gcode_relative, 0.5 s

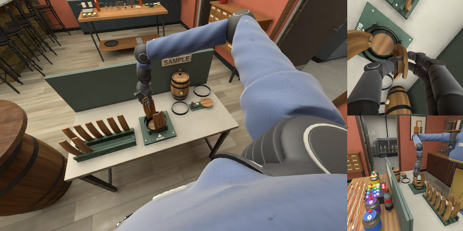R 770 -185 236, 18 9 -98, 91 35 20, 3, tips 0 -13 176, 15 13 178, -15 12 177. Base. Camera 124 -45 884, 54 -31 -79, -50 -87 0

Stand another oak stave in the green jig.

G91 G1 X-0.9 Y-1.6 Z-32.1 A0.0 B0.0 C0.0 S0.0
